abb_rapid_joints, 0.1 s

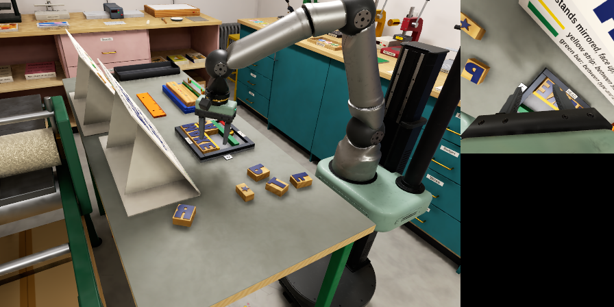R joints 8 18 -15 101 4 59 -70, 504 -176 78, 4 -3 -100, 71 -70 5, 63. Torso joints 394. Base. Camera 891 556 556, -44 -72 -54, -87 50 5
MoveAbsJ [8.0,17.8,-15.1,100.6,4.3,59.4,-70.0], vmax, fine, tool0;
g_MoveTo 63.0;
Set_torso [394.1];
Set_base [0.0,0.0,0.0];

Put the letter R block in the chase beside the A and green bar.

MoveAbsJ [0.6,18.7,-16.7,99.5,4.7,59.0,-45.2], vmax, fine, tool0;
Set_base [0.0,-0.1,0.0];
